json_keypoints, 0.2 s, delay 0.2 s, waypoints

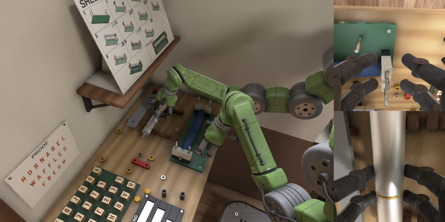R 674 -123 876, 31 3 -95, -95 -8 -31, 29, tips 19 -22 145, 18 23 145, -18 22 146, -18 -22 145. L 392 37 951, 27 11 -96, -11 99 8, 29, tips 19 22 147, 18 -23 147, -18 -22 147, -18 22 147. Base. Camera 277 571 1678, 32 -63 -71, -88 -48 2
{"right": {"points": [636.4, -127.0, 990.1, 696.7, -121.3, 883.7, 650.8, -125.1, 868.6], "thumb": [18.9, -22.0, 145.2], "index": [18.4, 22.5, 145.5], "middle": [-18.4, 22.4, 145.5], "ring": [-18.4, -22.1, 145.2]}, "left": {"points": [359.3, 23.9, 1065.6, 389.0, 61.3, 952.9, 394.6, 13.1, 948.9], "thumb": [19.0, 22.1, 146.8], "index": [18.4, -22.6, 147.0], "middle": [-18.4, -22.1, 146.7], "ring": [-18.4, 22.3, 146.6]}, "base": [0.0, 0.0, 0.000]}

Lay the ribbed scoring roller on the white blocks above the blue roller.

{"right": {"points": [631.9, -125.8, 1000.3, 684.8, -122.1, 891.4, 652.8, -124.4, 881.0], "thumb": [18.7, 12.8, 126.2], "index": [18.4, -24.7, 115.1], "middle": [-18.4, -26.7, 113.5], "ring": [-18.4, 25.9, 114.1]}, "left": {"points": [359.7, 23.3, 1065.1, 389.7, 61.5, 952.7, 394.8, 13.8, 948.2], "index": [18.4, -22.6, 147.1], "middle": [-18.4, -22.4, 146.8], "ring": [-18.4, 22.2, 146.7]}, "base": [-0.2, 0.0, 0.000]}
